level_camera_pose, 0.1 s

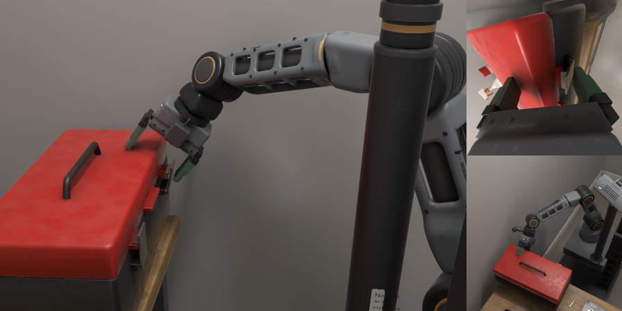R -140 381 843, -62 79 3, 79 62 -3, 94. Camera 538, 0 41 91, 100 0 0
R465595461438579503579562497094

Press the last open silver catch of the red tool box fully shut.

R465597461438579503579562497064
